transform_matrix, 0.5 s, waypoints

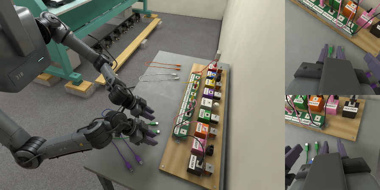R 689 -105 88, 67 22 -71, 32 -95 0, 30. L 651 30 84, 68 22 -70, 32 -95 0, 30. Base. Camera 739 -495 734, -18 70 -69, 97 24 0
right matrix: 0.668 0.317 0.673 0.689 0.226 -0.948 0.222 -0.105 0.708 0.004 -0.706 0.088; gripper: 0.030
left matrix: 0.665 0.316 0.677 0.651 0.223 -0.949 0.224 0.030 0.713 0.002 -0.701 0.084; gripper: 0.030
base: 0.000 0.000 0.000

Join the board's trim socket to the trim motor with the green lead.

right matrix: 0.670 0.315 0.672 0.691 0.222 -0.949 0.224 -0.105 0.708 -0.001 -0.706 0.087
left matrix: 0.671 0.311 0.673 0.657 0.220 -0.951 0.220 0.032 0.708 0.001 -0.706 0.077
